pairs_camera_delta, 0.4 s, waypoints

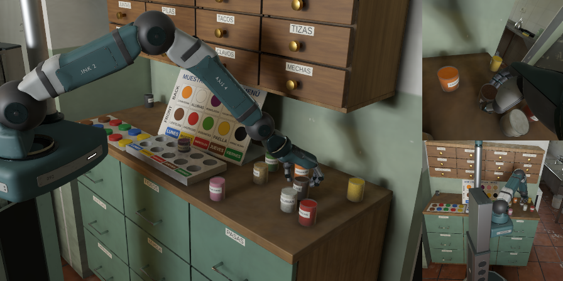R 258 111 1286, 9 72 69, 97 9 -22, 48, tips 15 15 125, 21 78 125, 4 78 125. Base. Camera 1500, 0 -92 -38

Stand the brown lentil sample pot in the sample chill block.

position x=+1 y=+3 z=+2 rotation rx=+0.1 ry=-0.1 rz=-0.1 grip=-25 thumb thumb_x=+3 thumb_y=+31 thumb_z=-9 index index_x=+0 index_y=-19 index_z=-5 middle middle_x=+1 middle_y=-10 middle_z=-3 | base forward=+0 left=+0 turn_left=+0.0
